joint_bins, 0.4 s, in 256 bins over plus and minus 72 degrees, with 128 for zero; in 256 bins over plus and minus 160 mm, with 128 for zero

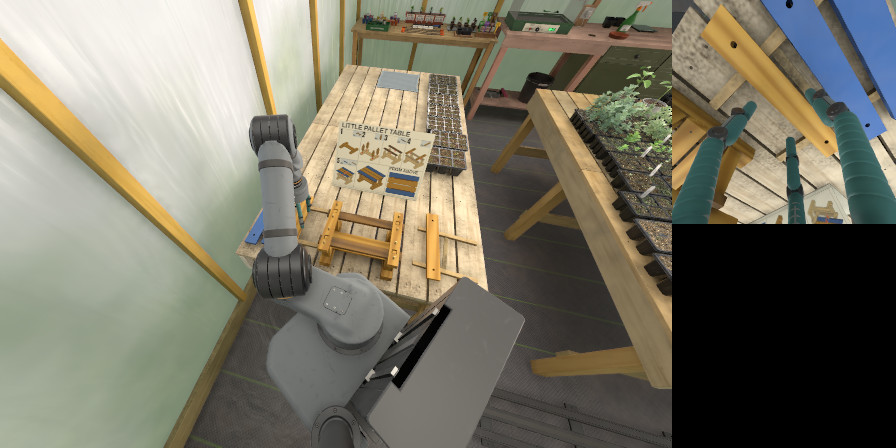R joints -19 59 51 97 -8 37 9, 517 -200 66, 1 1 -100, 86 51 1, 86. Torso joints 788. Base. Camera -9 117 834, 41 -42 -81, -72 -70 0

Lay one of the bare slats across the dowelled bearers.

127 129 134 127 130 120 130 171 128 128 128 128
